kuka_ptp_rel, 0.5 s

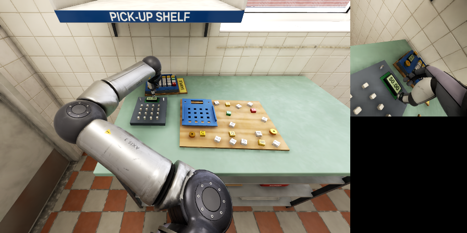R joints 110 -2 -88 96 93 -57 -40, 400 -551 74, 0 0 -100, 49 -87 0, 26, tips 12 20 105, 20 58 106, 5 58 105, -8 34 55. Torso joints 587. Base. Head -67 45. Camera 83 -77 463, 28 -65 -70, -92 -39 0

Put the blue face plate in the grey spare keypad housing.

PTP_REL {A1 12.62, A2 13.27, A3 -0.71, A4 2.04, A5 -1.11, A6 -20.91, A7 -49.45}
GRIP(9.6)
SET_thumb({thumb_x 1.5, thumb_y 9.6, thumb_z -2.4})
SET_index({index_x -1.0, index_y -5.1, index_z -1.5})
SET_middle({middle_x 0.1, middle_y -3.3, middle_z -1.5})
SET_ring({ring_x 0.0, ring_y -0.1, ring_z -1.3})
